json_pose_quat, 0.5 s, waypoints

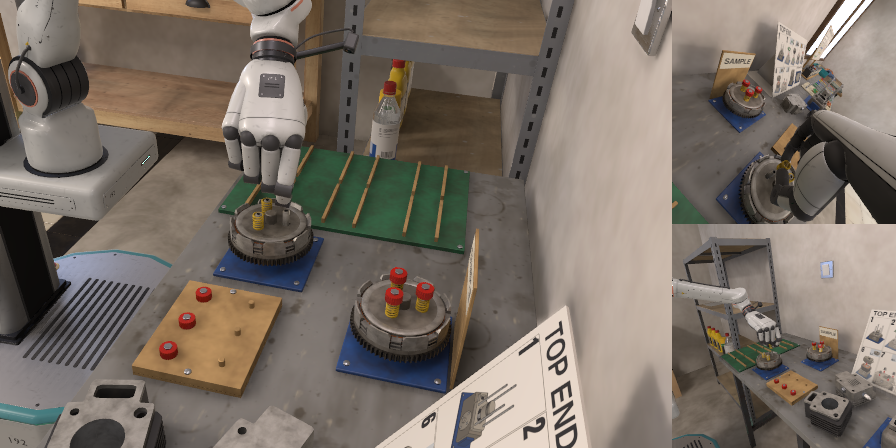R 622 -311 915, 1 -6 -100, 18 -98 6, 4, tips 24 47 155, 26 81 157, 9 64 89, -15 61 79, -31 59 72. Camera 804 -1033 1374, -12 82 -56, 98 17 5
{"arm": {"position": [0.622, -0.311, 0.915], "rotation": [0.028, 0.995, 0.092, 0.000], "gripper": 0.004, "thumb": [0.024, 0.047, 0.155], "index": [0.026, 0.081, 0.157], "middle": [0.009, 0.064, 0.089], "ring": [-0.015, 0.061, 0.079], "little": [-0.031, 0.059, 0.072]}}

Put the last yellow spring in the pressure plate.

{"arm": {"position": [0.623, -0.306, 0.909], "rotation": [0.023, 0.995, 0.094, 0.000], "gripper": 0.000, "thumb": [0.025, 0.052, 0.153], "index": [0.027, 0.077, 0.155], "ring": [-0.015, 0.062, 0.079], "little": [-0.030, 0.059, 0.073]}}
